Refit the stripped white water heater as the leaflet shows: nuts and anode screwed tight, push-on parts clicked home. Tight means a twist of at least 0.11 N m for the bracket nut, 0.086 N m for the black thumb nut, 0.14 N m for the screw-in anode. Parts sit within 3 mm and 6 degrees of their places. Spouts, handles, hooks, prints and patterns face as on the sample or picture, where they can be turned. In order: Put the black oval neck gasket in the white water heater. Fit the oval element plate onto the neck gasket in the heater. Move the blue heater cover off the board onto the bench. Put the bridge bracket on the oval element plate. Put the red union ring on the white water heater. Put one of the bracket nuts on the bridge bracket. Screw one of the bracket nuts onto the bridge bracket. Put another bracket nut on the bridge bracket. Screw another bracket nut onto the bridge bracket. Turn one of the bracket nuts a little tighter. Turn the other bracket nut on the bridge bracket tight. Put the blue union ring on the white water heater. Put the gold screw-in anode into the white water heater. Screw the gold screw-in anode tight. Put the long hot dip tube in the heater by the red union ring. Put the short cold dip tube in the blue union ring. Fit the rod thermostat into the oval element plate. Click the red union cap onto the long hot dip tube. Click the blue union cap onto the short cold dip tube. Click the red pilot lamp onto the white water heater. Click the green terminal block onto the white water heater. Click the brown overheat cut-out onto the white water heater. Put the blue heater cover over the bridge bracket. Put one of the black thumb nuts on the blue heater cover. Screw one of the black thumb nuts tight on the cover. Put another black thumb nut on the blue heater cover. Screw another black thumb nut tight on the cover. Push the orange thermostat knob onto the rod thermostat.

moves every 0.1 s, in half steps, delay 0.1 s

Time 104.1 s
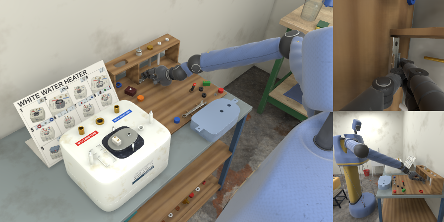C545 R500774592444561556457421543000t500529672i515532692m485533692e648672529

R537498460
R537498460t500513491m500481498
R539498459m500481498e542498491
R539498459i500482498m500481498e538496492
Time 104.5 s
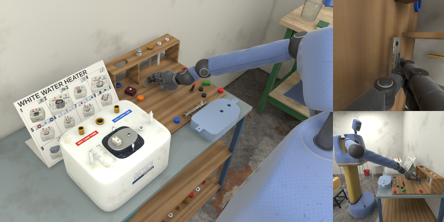C545 R508775584444561556457421543000t500529672i515533692m485534692e657672528

R537498460m500482498e538496492
R536498462e534496492
R534498464
R524486474m500481498
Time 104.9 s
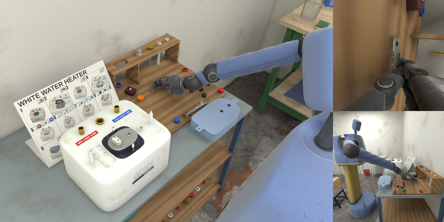C545 R517775575444561556457421543000t500529672i515533692m485534692e667671525

R509466489
R496446498
R496434500m500482498
R500444498e510476499
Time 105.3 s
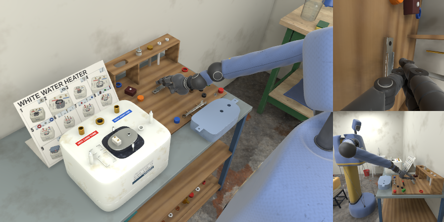C545 R519769573444561556457421543000t500529672i515533692m485534692e670669525

R500470498
Rm500482498
hold
hold
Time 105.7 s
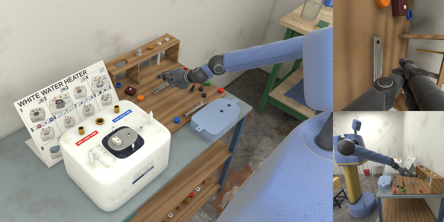C545 R519762573444561556457421543000t500529672i515533692m485533692e672665525

Rt500513490
R500494496t500512489i500483499
R500482496m500483499
R500468498t500514487i500485499
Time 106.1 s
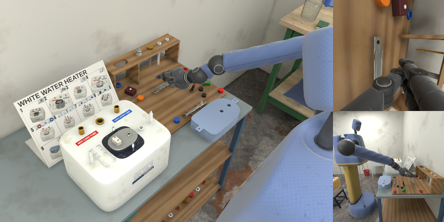C545 R519762573444561556457421543000t500528672i515532692m485533692e672665525

R500454498t500515486i500487499m500485499
R500448498t500517485i500489499m500488499
R500454498t500517485i500492499m500489499
R500464498t500519482i500492499m500491499e504486500
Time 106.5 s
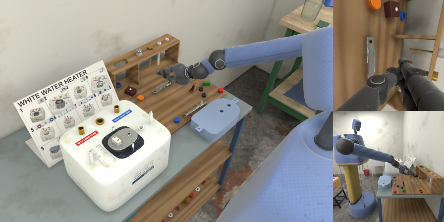C545 R519754573444561556457421543000t500525673i515531692m485532692e674663524

R500480498t500517484i500491499e500492500
Rt500518483i500490499e502494502
Rt500520483m500490499
R500496496t500521482
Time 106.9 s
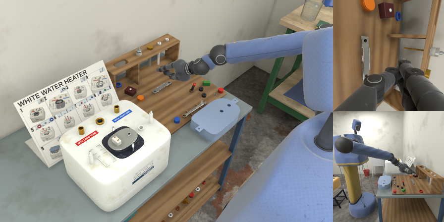C545 R519749573444561556457421543000t500523673i515530692m485531692e674661524

Rt500521483
Rt500518485i500492499
Rt500511489i500497500m500496500
Rt500489502i500515500m500515500
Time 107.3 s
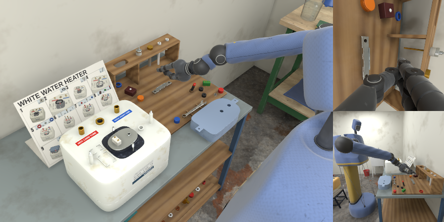C545 R519749573444561556457421543000t500523673i515530692m485530692e674660524

Rt500447513i500538496m500538496
Rt500404511i500559489m500559489
Rt500401500i500547489m500552486
Rt500433490m500530490
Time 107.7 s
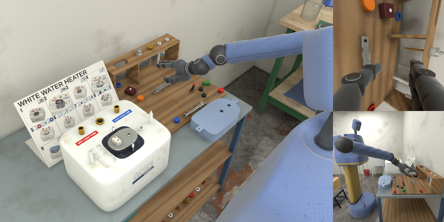C545 R519749573444561556457421543116t500438686i515575686m485577685e674660524

Rt500468489i500515494m500514494
Rt500489496i500513495m500509496
Rt500497499
R500486498i500509496m500506496
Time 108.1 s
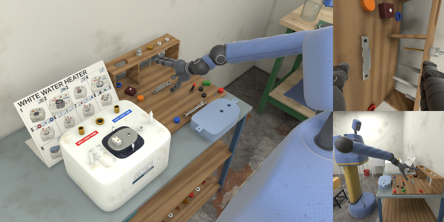C545 R519749573444561556457421543152t500406676i515586682m485587682e674660524

R500470498t500501500m500499499
R500466498504490500500t500501500i500505497m500498499
R502480502510472499500t500501500m500498499
R506494504514456501500i500504498m500506496
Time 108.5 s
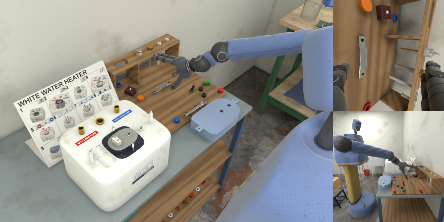C545 R519745573441560554454420539152t500407676i515589681m485584682e676659524

R508502505516448503500t500501501i500504497m500506496
R506504506518444503500i500503497e533500486
R504506506518442501500i500504497
R502508506518442501500
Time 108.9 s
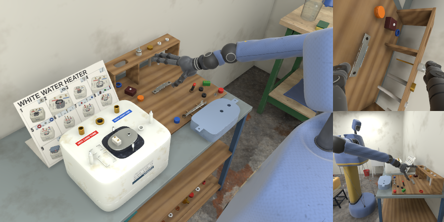C545 R520746574422554532445417505152t500408677i515589680m485589678e685659520

R505510508518444501500i500501498
R507510508518444501500
R505508508518442501500
R503508508518444501500e451494521
